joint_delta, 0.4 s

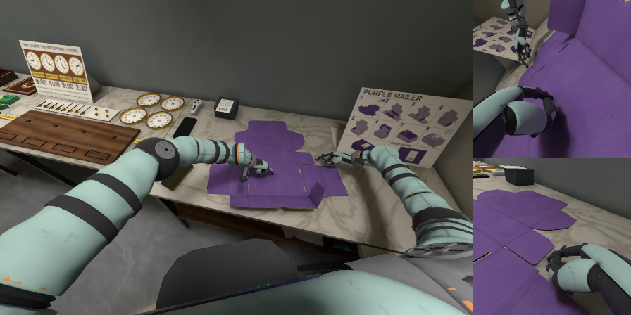R joints 13 56 -6 57 123 -72 -5, 429 -489 11, -12 56 -82, 99 3 -13, 0, tips 27 65 80, 27 84 104, 5 34 54. L joints 88 -4 -120 49 -24 20 113, 439 -185 5, 1 -6 -100, -9 99 -6, 0, tips 28 -65 79, 25 -94 101, 5 -34 54. Torso joints 295. Base. Head -10 49. Camera 104 -11 615, 59 -11 -80, -17 -99 1

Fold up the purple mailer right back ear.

R543603329734131549705500t501500500i498508498m500500500 L502465460459498523523500t500500500i497513504m500500500 B500500500
